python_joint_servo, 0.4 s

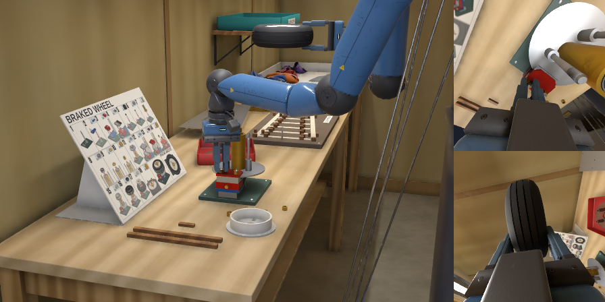R joints 84 -8 124 89 -87 26, 335 -492 401, 100 5 0, 0 0 -100, 68. L joints -22 16 79 0 -96 -45, 506 39 96, 0 0 -100, -92 -39 0, 12. Torso joints 817. Camera 179 1456 556, 21 -94 -28, -98 -21 -1
right.servo_j([1.465, -0.137, 2.160, 1.545, -1.523, 0.450])
right.gripper.move(0.068)
left.servo_j([-0.392, 0.288, 1.387, 0.000, -1.668, -0.781])
left.gripper.move(0.012)
torso.move(0.817)

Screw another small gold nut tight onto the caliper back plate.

right.servo_j([1.470, -0.143, 2.154, 1.573, -1.515, 0.435])
right.gripper.move(0.058)
left.servo_j([-0.392, 0.282, 1.400, 0.003, -1.676, -1.620])
left.gripper.move(0.000)
